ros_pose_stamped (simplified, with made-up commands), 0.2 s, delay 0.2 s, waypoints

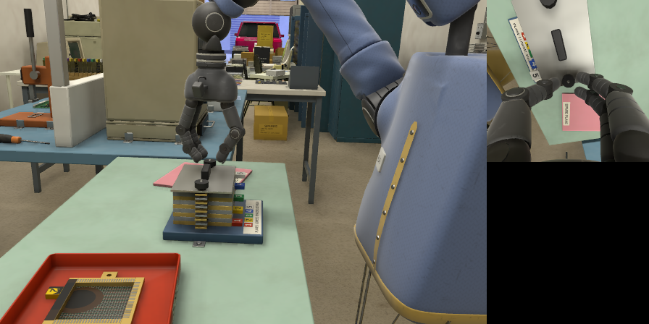R 519 -55 132, 0 1 -100, 95 -32 0, 26, tips 0 -25 176, 15 24 178, -15 24 178. Base. Camera 455 829 379, -1 -96 -29, -100 0 3
pose: {position: {x: 0.5187, y: -0.0547, z: 0.1324}, orientation: {x: -0.812, y: -0.584, z: -0.003, w: 0.002}}
gripper: {position: 0.0265}
thumb: {thumb_x: 0.0000, thumb_y: -0.0252, thumb_z: 0.1763}
index: {index_x: 0.0152, index_y: 0.0238, index_z: 0.1776}
middle: {middle_x: -0.0152, middle_y: 0.0236, middle_z: 0.1777}
base: {forward: 0.0000, left: 0.0000, turn_left: 0.000}

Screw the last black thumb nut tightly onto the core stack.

pose: {position: {x: 0.5173, y: -0.0537, z: 0.1242}, orientation: {x: -0.813, y: -0.582, z: -0.003, w: 0.002}}
gripper: {position: 0.0238}
thumb: {thumb_x: 0.0000, thumb_y: -0.0223, thumb_z: 0.1753}
index: {index_x: 0.0152, index_y: 0.0231, index_z: 0.1776}
middle: {middle_x: -0.0152, middle_y: 0.0217, middle_z: 0.1772}
base: {forward: 0.0001, left: 0.0008, turn_left: 0.001}
